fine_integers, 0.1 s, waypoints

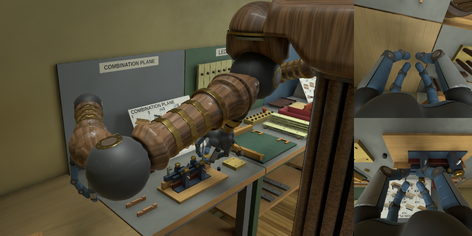R 474 41 118, 50 7 -87, 51 78 36, 34, tips 0 -27 179, 25 -2 179, 0 27 179, -28 0 179. L 398 572 170, 0 0 -100, -47 -88 0, 25, tips 0 22 179, 23 0 179, 0 -23 179, -22 0 179. Base. Camera -450 874 728, 76 -55 -33, -58 -81 1
47377,4135,11846,8542,25126,3179,3440,0,-2705,17854,2550,-201,17853,41,2695,17870,-2771,-13,17873,39848,57228,16980,30474,-7604,6,2507,0,2215,17885,2271,12,17898,22,-2252,17893,-2245,18,17901,0,0,0

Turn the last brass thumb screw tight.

46022,11693,11862,8549,25109,3160,3403,0,-2683,17859,2938,174,17948,42,2699,17867,-2746,-11,17784,39804,57282,16953,30501,-7522,-8,2451,0,2240,17897,2258,13,17900,22,-2242,17896,-2236,19,17905,-34,-17,-3
